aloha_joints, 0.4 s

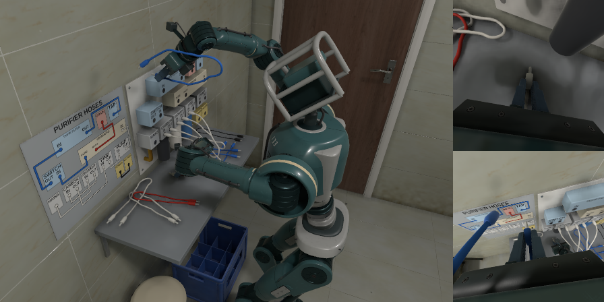R joints 147 -12 -100 50 104 -89 61, 490 97 1370, 73 -4 -68, -3 -100 2, 13. L joints 90 -4 -115 76 56 -67 101, 557 -65 856, 61 5 -79, 9 -100 0, 13. Torso joints 376. Base. Camera -62 955 1763, 30 -78 -56, -93 -37 1
[1.574, -0.070, -2.015, 1.330, 0.970, -1.168, 1.762, 0.11, 2.557, -0.202, -1.745, 0.877, 1.808, -1.548, 1.064, 0.12, 0.376, 0.000, 0.000, 0.000]

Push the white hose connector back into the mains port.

[1.598, -0.039, -2.003, 1.383, 0.977, -1.187, 1.768, 0.00, 2.558, -0.202, -1.745, 0.877, 1.809, -1.549, 1.064, 0.00, 0.376, 0.000, 0.000, 0.000]
